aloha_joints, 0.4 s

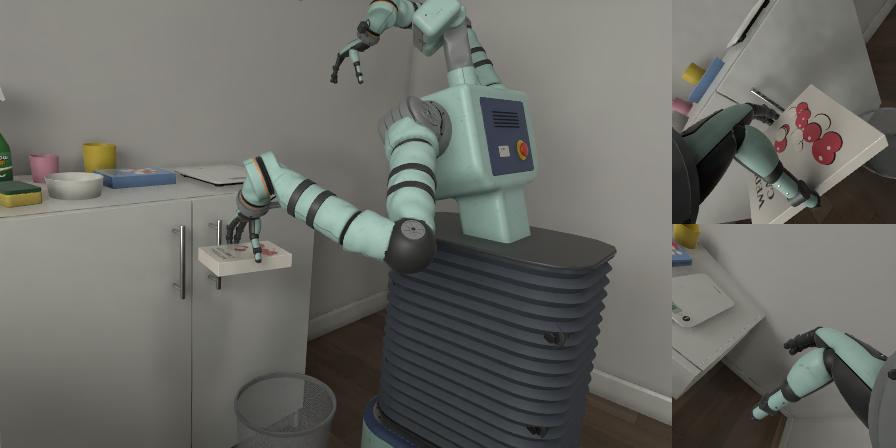R joints 160 45 -91 99 -107 101 -126, 466 36 1093, 0 0 -100, 100 0 0, 81, tips 13 -10 103, 18 89 104, 3 90 105. L joints -21 36 51 126 102 -91 1, 304 492 720, 0 0 -100, -98 21 0, 81, tips 12 19 99, 18 -98 99, 4 -99 100. Torso joints 100. Camera -469 1090 1039, 64 -73 -25, -73 -68 7
[-0.371, 0.624, 0.893, 2.199, 1.777, -1.582, 0.013, 1.00, 0.012, 0.019, 0.099, 0.018, -0.098, 0.099, 0.004, -0.099, 0.100, 2.785, 0.785, -1.586, 1.727, -1.871, 1.768, -2.192, 1.00, 0.013, -0.010, 0.103, 0.018, 0.089, 0.104, 0.003, 0.090, 0.105, 0.100]

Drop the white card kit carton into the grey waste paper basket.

[-0.274, 0.379, 0.699, 2.135, 1.506, -1.509, -0.202, 1.00, 0.014, -0.007, 0.106, 0.018, -0.080, 0.104, 0.003, -0.090, 0.102, 2.781, 0.785, -1.587, 1.730, -1.872, 1.766, -2.188, 1.00, 0.013, -0.010, 0.103, 0.018, 0.089, 0.104, 0.003, 0.090, 0.105, 0.101]
